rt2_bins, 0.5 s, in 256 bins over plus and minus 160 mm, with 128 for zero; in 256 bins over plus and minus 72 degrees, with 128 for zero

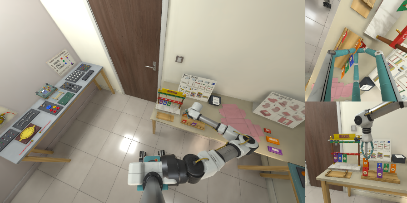R 507 -414 156, 22 -7 -97, 92 -30 23, 1, tips 0 -7 200, 5 4 199, -6 4 199. Base. Camera 46 -14 1195, 53 -1 -85, -3 -100 -1

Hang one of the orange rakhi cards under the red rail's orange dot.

0 187 201 128 124 119 130 255 128 128 128 129 128 128 127 128 128 128 128 128
